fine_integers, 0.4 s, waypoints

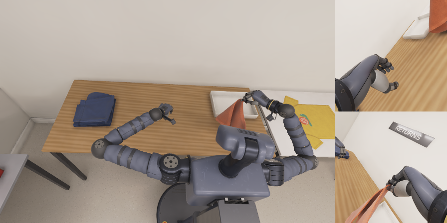R 495 -221 396, 45 40 -80, 60 53 60, 0, tips 14 45 124, 22 53 127, 3 45 123, -13 47 121, -28 49 109. L 483 224 226, 19 -10 -98, -86 46 -22, 39, tips 15 -20 125, 21 -74 126, 4 -74 126, -12 -75 122, -27 -77 109. Base. Camera -177 284 1152, 60 -5 -80, 1 -100 7
49539,-22143,39556,11351,25123,8357,0,1430,4482,12370,2244,5324,12656,316,4451,12263,-1277,4684,12123,-2798,4854,10873,48253,22360,22617,-15524,25831,-2837,3942,1526,-1955,12469,2144,-7377,12593,405,-7417,12553,-1223,-7515,12184,-2726,-7662,10921,0,0,0

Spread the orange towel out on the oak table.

50139,-19621,42299,11621,24817,8474,0,2030,8053,10280,1806,2696,11398,472,3944,11897,-1274,4667,12114,-2790,4851,10873,47730,24613,22402,-15327,25733,-3189,3934,1534,-1943,12470,2141,-7383,12590,407,-7435,12558,-1220,-7521,12181,-2719,-7668,10918,-1,0,0
